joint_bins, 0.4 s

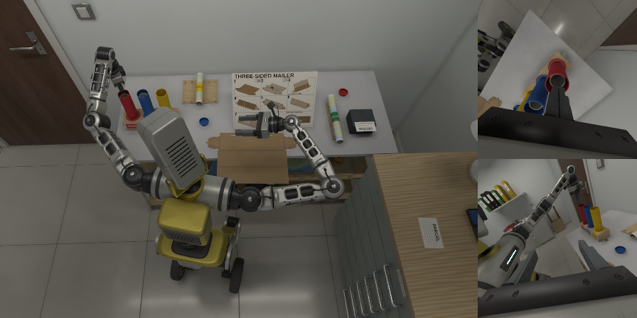R joints 111 75 -96 118 -10 56 -55, 338 -122 374, -9 97 -21, 97 4 -24, 80. L joints 101 54 -73 53 79 -115 129, 498 480 280, 0 0 -100, 76 65 0, 0. Torso joints 336. Base. Camera -441 -284 1508, 48 10 -87, 20 -98 0

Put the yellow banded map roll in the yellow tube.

128 128 128 128 128 128 128 185 168 106 85 112 146 128 99 26 128 128 128 128
